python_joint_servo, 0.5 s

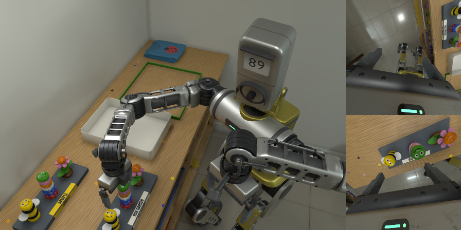R joints 87 24 -72 76 -97 106 116, 523 -126 209, 1 0 -100, -91 -41 -1, 110. L joints 152 39 -120 100 137 -98 51, 358 185 400, 0 0 -100, 0 -100 0, 110. Torso joints 353. Base. Camera 707 410 1069, -44 -58 -69, -80 61 1
right.servo_j([1.527, 0.422, -1.255, 1.326, -1.692, 1.843, 2.022])
right.gripper.move(0.110)
left.servo_j([2.661, 0.688, -2.090, 1.747, 2.384, -1.707, 0.893])
left.gripper.move(0.110)
torso.move(0.353)
base.move(0.000, 0.000, 0.000)

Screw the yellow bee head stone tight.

right.servo_j([1.551, 0.445, -1.286, 1.360, -1.649, 1.832, 2.044])
left.servo_j([2.662, 0.686, -2.088, 1.741, 2.386, -1.711, 0.891])
torso.move(0.351)
